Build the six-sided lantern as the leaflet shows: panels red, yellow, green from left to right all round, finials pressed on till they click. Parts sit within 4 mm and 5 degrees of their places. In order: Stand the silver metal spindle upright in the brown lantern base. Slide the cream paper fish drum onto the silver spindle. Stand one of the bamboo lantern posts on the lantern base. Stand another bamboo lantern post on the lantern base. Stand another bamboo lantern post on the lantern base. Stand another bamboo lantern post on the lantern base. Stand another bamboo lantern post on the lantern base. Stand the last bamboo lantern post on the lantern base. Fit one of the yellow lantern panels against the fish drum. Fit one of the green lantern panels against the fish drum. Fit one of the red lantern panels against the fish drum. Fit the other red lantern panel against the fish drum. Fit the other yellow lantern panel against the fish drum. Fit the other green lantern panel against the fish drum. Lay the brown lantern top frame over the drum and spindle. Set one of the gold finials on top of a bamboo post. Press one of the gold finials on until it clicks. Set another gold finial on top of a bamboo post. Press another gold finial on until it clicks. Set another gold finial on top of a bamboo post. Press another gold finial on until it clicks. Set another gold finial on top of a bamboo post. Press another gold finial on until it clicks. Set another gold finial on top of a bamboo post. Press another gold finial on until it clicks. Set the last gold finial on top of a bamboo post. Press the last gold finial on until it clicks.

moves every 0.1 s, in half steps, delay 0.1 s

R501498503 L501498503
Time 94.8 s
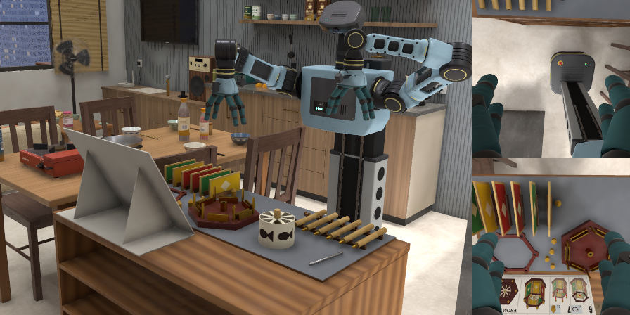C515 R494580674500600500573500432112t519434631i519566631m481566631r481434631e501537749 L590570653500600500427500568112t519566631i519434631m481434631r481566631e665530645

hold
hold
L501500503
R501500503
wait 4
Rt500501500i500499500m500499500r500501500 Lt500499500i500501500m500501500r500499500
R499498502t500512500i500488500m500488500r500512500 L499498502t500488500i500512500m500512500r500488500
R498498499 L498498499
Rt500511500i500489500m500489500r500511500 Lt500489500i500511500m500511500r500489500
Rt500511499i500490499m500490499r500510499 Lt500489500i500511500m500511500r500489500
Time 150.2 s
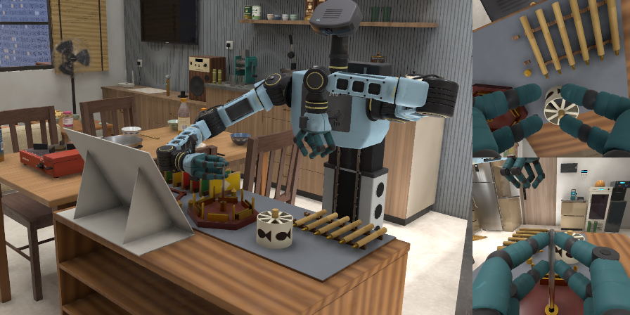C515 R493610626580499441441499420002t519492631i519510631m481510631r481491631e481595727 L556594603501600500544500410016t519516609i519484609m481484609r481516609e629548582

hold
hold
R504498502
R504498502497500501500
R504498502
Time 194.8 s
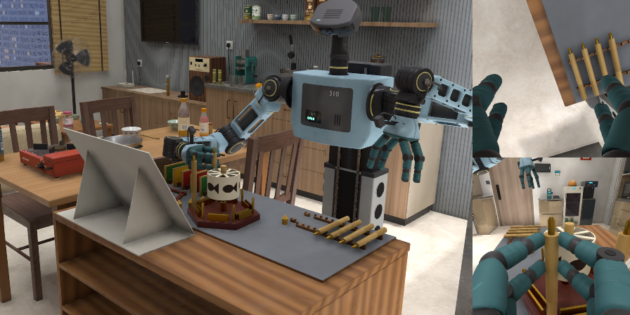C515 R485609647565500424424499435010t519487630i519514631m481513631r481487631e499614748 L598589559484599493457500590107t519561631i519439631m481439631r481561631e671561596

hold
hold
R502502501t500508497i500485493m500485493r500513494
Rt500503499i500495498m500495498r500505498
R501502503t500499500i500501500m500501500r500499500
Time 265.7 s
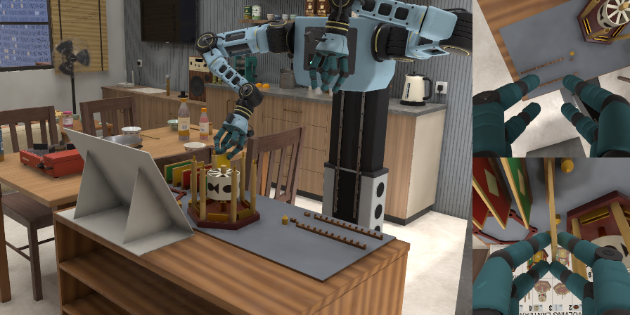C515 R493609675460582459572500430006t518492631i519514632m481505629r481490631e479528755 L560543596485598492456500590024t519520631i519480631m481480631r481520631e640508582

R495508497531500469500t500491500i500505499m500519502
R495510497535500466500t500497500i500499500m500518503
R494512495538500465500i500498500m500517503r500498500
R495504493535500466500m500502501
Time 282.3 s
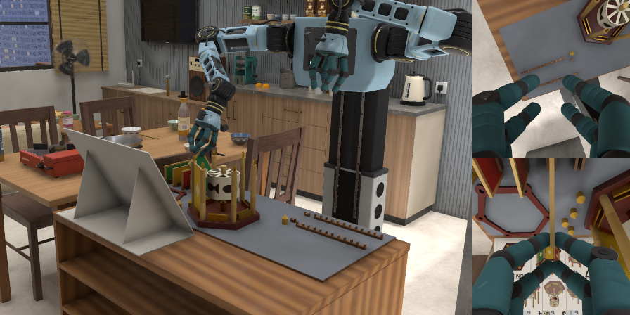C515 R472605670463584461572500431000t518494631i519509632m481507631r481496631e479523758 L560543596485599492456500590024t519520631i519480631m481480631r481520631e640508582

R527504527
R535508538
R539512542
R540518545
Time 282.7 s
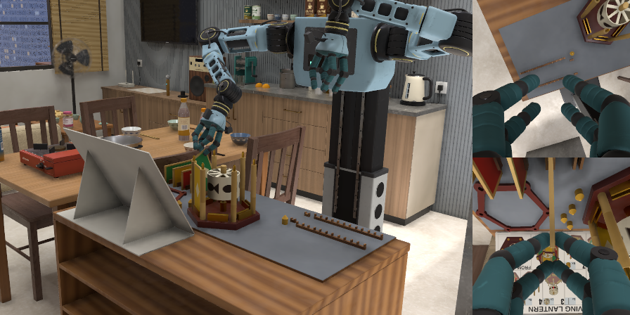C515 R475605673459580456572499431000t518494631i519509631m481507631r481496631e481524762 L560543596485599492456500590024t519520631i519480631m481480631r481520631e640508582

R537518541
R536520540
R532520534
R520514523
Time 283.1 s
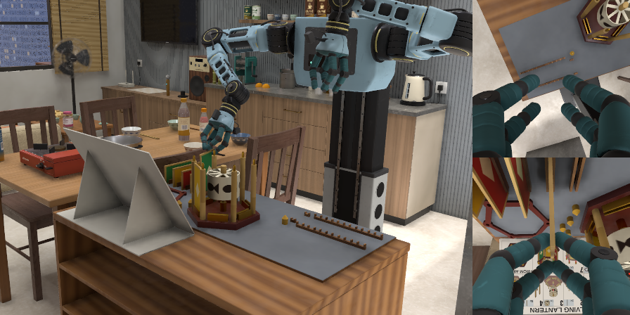C515 R482607680459580456572499431000t518494631i519509631m481507631r481496631e484524767 L560543596485598492456500590024t519520631i519480631m481480631r481520631e640508582

hold
hold
R501504503
hold
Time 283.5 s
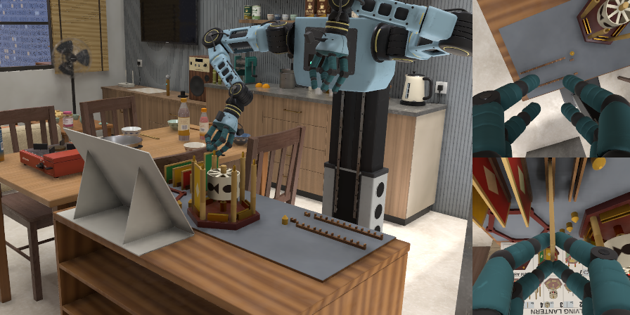C515 R484609683459580456572499431000t518494631i519509631m481507631r481496631e485525768 L560543596485598492456500590024t519520631i519480631m481480631r481520631e640508582

hold
R499502502t500506497i500489495m500491496r500510495
R499500502t500499500i500499500m500501500r500501500
R497500501504500496500t500498500i500502500m500502500r500498500
R497500501512500490500t500496500i500504500m500504500r500496500
R496502498520500483500t500490500i500510500m500509500r500488500
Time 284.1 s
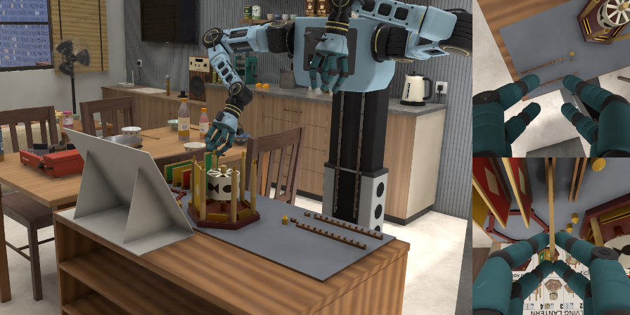C515 R484609683460581457572499431003t518491631i519511632m481509631r481495631e485524768 L560543596485599492456500590024t519520631i519480631m481480631r481520631e640508582

R497502496525500477500t500489500i500511499m500509500r500487500
R497502496530500472500t500492500i500506499
R498502495533500470500t500497500
R498502495534500468500
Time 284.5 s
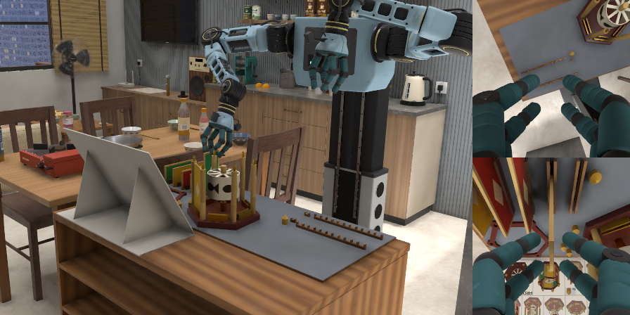C515 R483610683471591470572500431023t518481631i519520631m481518631r481483631e483524765 L560543596485598492456500590024t519520631i519480631m481480631r481520631e640508582

R498502495534500468500
R498502495532500467500
R498502495531500469500
R497502496526500475500
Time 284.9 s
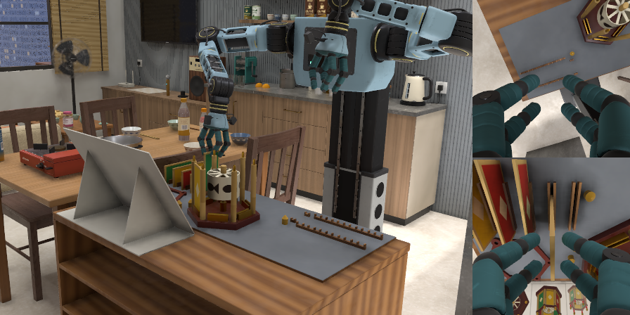C515 R483611682489599489572500431023t518481631i519519631m481519631r481481631e479523758 L560543596485598492456500590024t519520631i519480631m481480631r481520631e640508582

R499500497519500480500
hold
R502498501504500496500
hold
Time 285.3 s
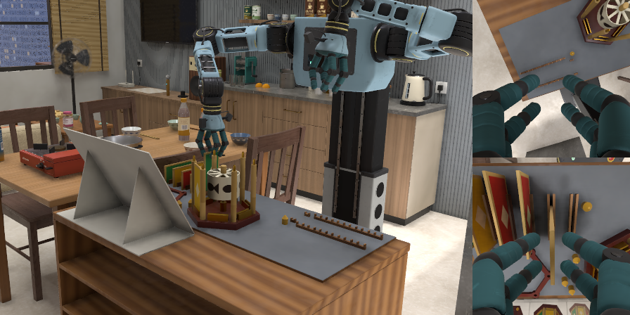C515 R483611682500600499572499431023t518481631i519519631m481519631r481481631e477523751 L560543596485599492456500590024t519520631i519480631m481480631r481520631e640508582

hold
R502500501
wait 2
R501504498502500501500t501505500i500496500m500495500r500505500
R499506497
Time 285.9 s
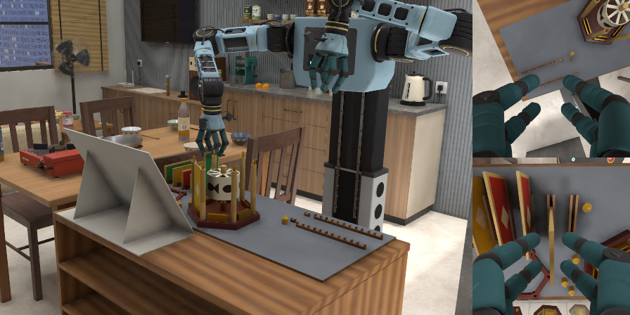C515 R483611682500600499572499431023t518481631i519519631m481519631r481481631e476523751 L560543596485599492456500590024t519520631i519480631m481480631r481520631e640508582

Rt500505500i500496500m500495500r500505500
R501502498t500505500i500496500m500495500r500505500
Rt500505500i500496500m500495500r500505500
Rt500505500i500496500m500495500r500505500
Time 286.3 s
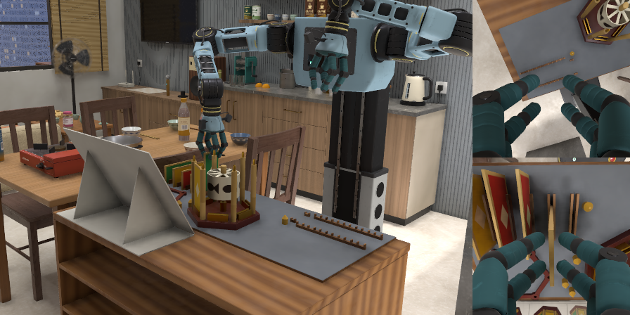C515 R483612681500600500572500431012t519487631i519515631m481513631r481487631e476523750 L560543596485599492456500590024t519520631i519480631m481480631r481520631e640508582

Rt500505500i500496500m500495500r500505500
R502496501t500505500i500496500m500495500r500505500
R502480501t500503500i500496501m500500499r500501500
R502462501t500502499i500499500m500497499r500502499
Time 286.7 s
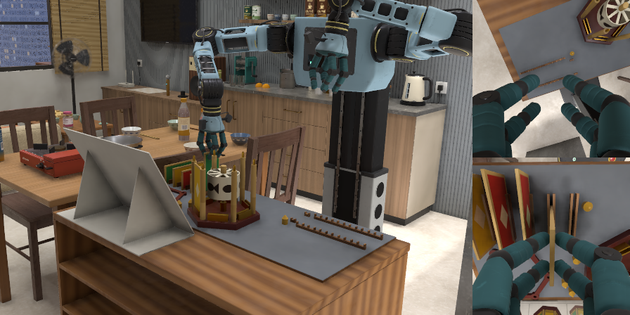C515 R483612681500600500572500431003t519492632i519511631m481510632r481491632e476523750 L560543596485599492456500590024t519520631i519480631m481480631r481520631e640508582

R504454500500504500500t500510495i500486493m500483492r500516492
R507456495500508500500t500519489i500473484m500471483r500529483
R514466489501520498500t500524484i500466475m500464474r500536474
R521476481500530500500t500523485i500467476
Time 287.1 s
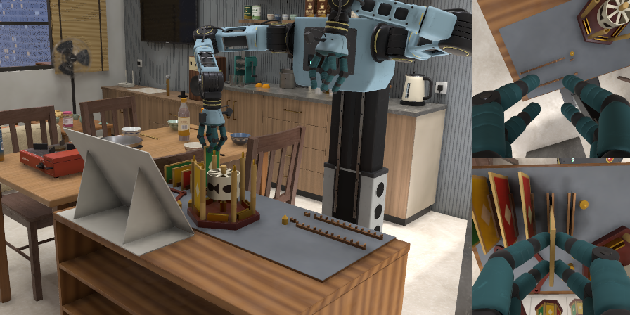C515 R483605681500600500571500429000t519494631i519509631m481508631r481493631e477521752 L560543596485599492456500590024t519520631i519480631m481480631r481520631e640508582

R528482476500540500500t500522486r500534475
R531484471500544500500m500465475e490494466
R531486469500548500500
R531488466500548500500
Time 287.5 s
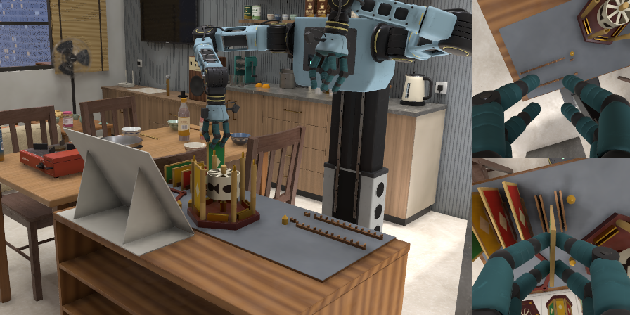C515 R487602677500600500555500416000t519494630i519509630m481508631r481493631e475521748 L560543596485599492456500590024t519520631i519480631m481480631r481520631e640508582

R531490462500548500500
R531492457500548500500
R531496453500548500500
R529498447500548500500
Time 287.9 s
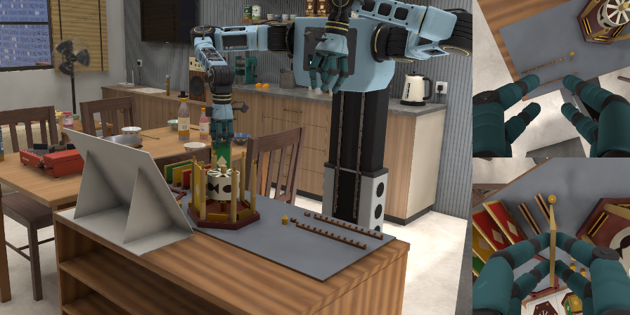C515 R492600670500600501529501404000t519494630i519509630m481508631r481493631e474521740 L560543596485599492456500590024t519520631i519480631m481480631r481520631e640508582

R529500443498548499500
R527500442498548499500
R525500441498544499500e503502432
R520502443499538502500e505504437
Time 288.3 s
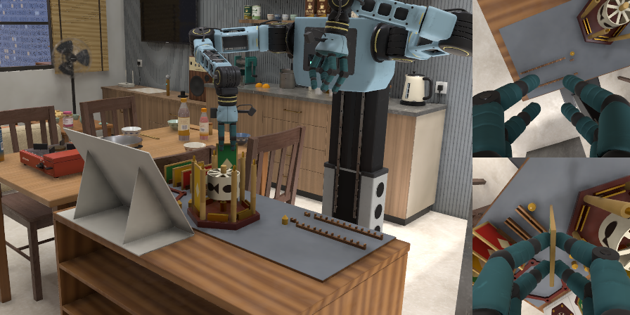C515 R496600661500600501501501400000t519494630i519509630m481508631r481493631e473522730 L560543596485599492456500590024t519520631i519480631m481480631r481520631e640508582

R511500443499526502500e507506443
R504500448e508506448
R500498464498506499500
hold
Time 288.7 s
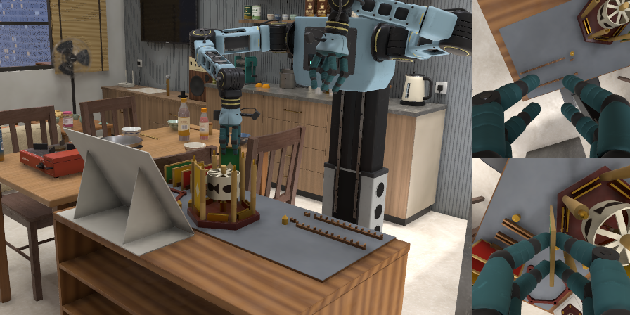C515 R498600651500600501483501401000t519494630i519509630m481508631r481493631e474523719 L560543596485599492456500590024t519520631i519480631m481480631r481520631e640508582

hold
hold
R501500503
hold
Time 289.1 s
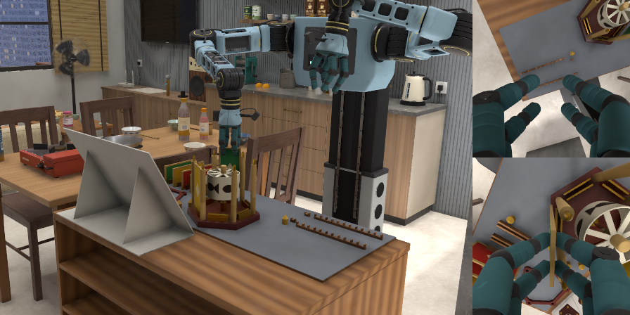C515 R498600648501600501482501402000t519494630i519509630m481508631r481493631e475523718 L560543596485598492456500590024t519520631i519480631m481480631r481520631e640508582

R499500502499498502500
R500498504496496504500t500521487i500467476
R499498506496494504500
hold
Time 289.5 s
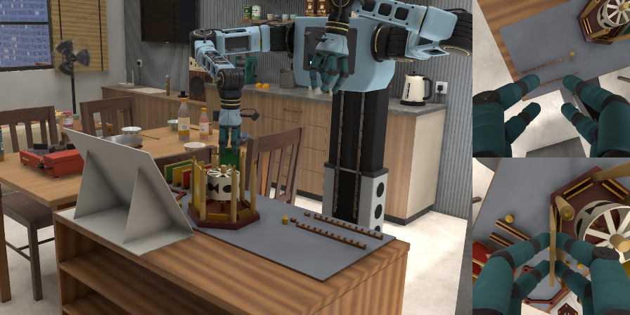C515 R498600648499600499484499401000t519494630i519509630m481508631r481493631e475523718 L560543596485599492456500590024t519520631i519480631m481480631r481520631e640508582

R500498500
R498498490
R498500481
R497500479
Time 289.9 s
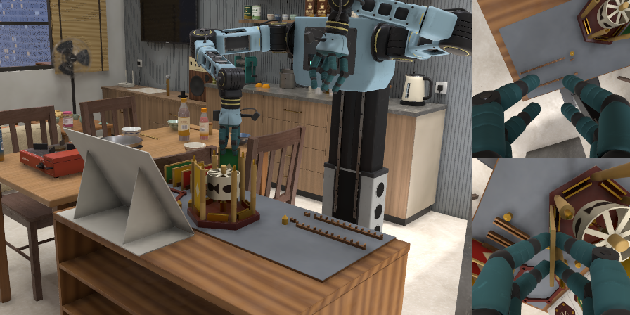C515 R498600648499600499485498401000t519494630i519509630m481508631r481493631e474523718 L560543596485598492456500590024t519520631i519480631m481480631r481520631e640508582

R498500481
hold
R501502498497500501500
R502506501
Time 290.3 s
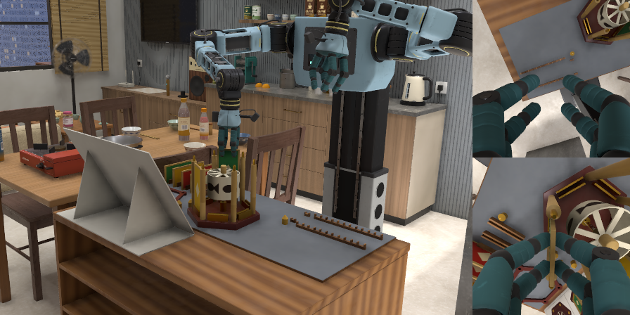C515 R497600645499600499485499401000t519494630i519509630m481508631r481493631e475523715 L560543596485599492456500590024t519520631i519480631m481480631r481520631e640508582

R501512503
R501518503
R501522503
R501526503
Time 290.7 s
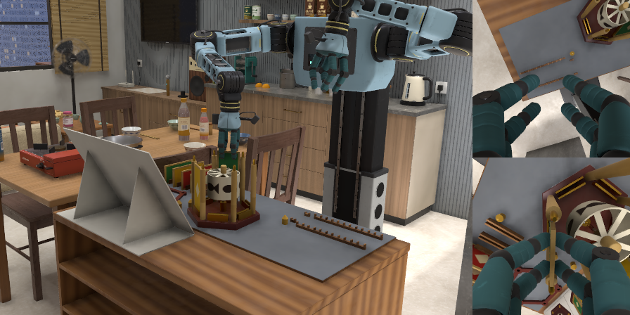C515 R497603645498600498485498401000t519494630i519509630m481508631r481493631e475524715 L560543596485598492456500590024t519520631i519480631m481480631r481520631e640508582

R501524503
hold
R501506503
hold
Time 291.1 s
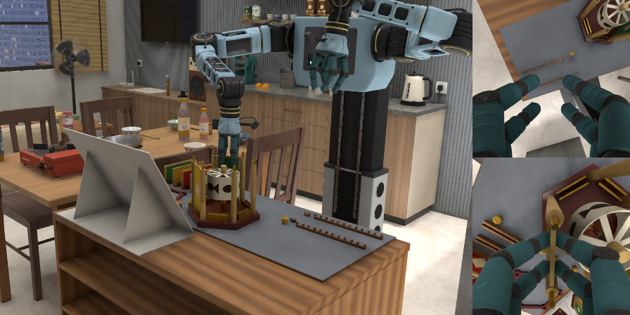C515 R497606645498600498485498401000t519494630i519509630m481508631r481493631e476526715 L560543596485599492456500590024t519520631i519480631m481480631r481520631e640508582

hold
R502500501t500516491i500473483m500472482r500528482
R502502501t500506497i500490495m500490495r500510495
Rt500499500i500501500m500501500r500499500
Rt500497500i500503500m500503500r500497500
R499500502t500495500i500505500m500505500r500495500
